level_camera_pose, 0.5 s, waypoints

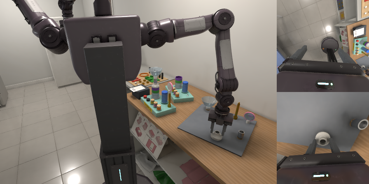R 400 613 711, 0 100 0, 89 0 -46, 44. L -451 156 1166, 0 100 0, 99 0 12, 110. Base. Camera 662, -2 44 90, 100 5 0
R600653428500600500589500454044 L387539542500600500599500512110 B500500500

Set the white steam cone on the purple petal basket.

R600653428500600500589500454000
